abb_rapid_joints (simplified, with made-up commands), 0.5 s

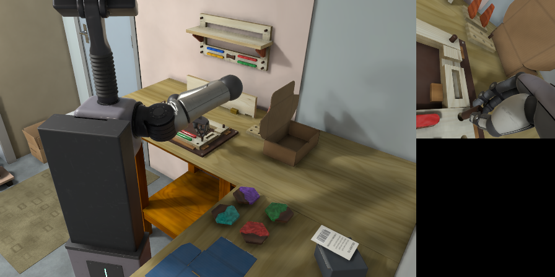R joints 110 49 50 122 -115 -97 150, 430 -225 950, 5 -7 -100, 25 -96 8, 2, tips 13 31 104, 20 48 105, 5 43 105, -9 36 47. Torso joints 827. Base. Camera -839 -465 1728, 84 14 -53, 17 -99 1
MoveAbsJ [110.4,48.8,50.4,122.3,-115.4,-97.1,149.7], v10, fine, tool0;
g_MoveTo 2.1;
Set_thumb [12.8,31.1,104.0];
Set_index [20.0,48.3,105.3];
Set_middle [5.2,43.2,105.2];
Set_ring [-9.1,36.1,46.9];
Set_torso [826.9];
Set_base [0.0,0.0,0.0];

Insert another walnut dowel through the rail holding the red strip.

MoveAbsJ [108.7,47.9,49.3,121.9,-117.5,-95.8,151.9], v30, fine, tool0;
g_MoveTo 0.0;
Set_thumb [13.2,41.1,101.1];
Set_index [18.3,40.4,102.4];
Set_middle [5.2,40.9,104.1];
Set_ring [-8.6,35.7,47.2];
Set_base [0.2,0.2,0.0];
